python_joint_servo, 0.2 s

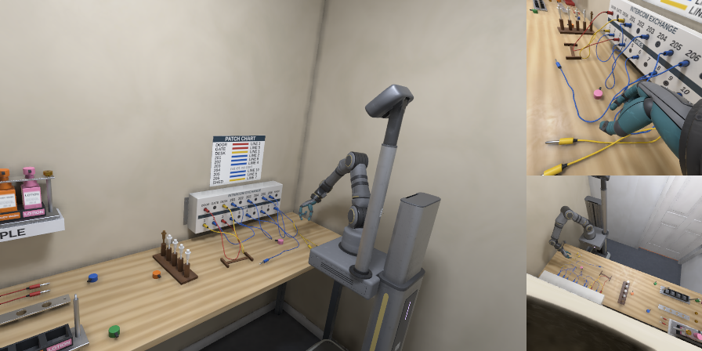R joints 35 27 7 110 41 59 -82, 408 -59 139, -36 29 -89, 79 60 -12, 15, tips 13 20 105, 13 59 105, 6 37 62. Torso joints 578. Base. Camera -524 1197 777, 69 -67 -26, -67 -74 11
arm.servo_j([0.616, 0.476, 0.126, 1.916, 0.720, 1.031, -1.432])
arm.gripper.move(0.015)
arm.move_thumb(0.013, 0.020, 0.105)
arm.move_index(0.013, 0.059, 0.105)
arm.move_middle(0.006, 0.037, 0.062)
torso.move(0.578)
base.move(0.000, 0.000, 0.000)

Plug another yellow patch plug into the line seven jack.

arm.servo_j([0.620, 0.633, 0.135, 1.773, 0.546, 1.215, -1.620])
arm.move_thumb(0.013, 0.019, 0.104)
arm.move_index(0.013, 0.058, 0.105)
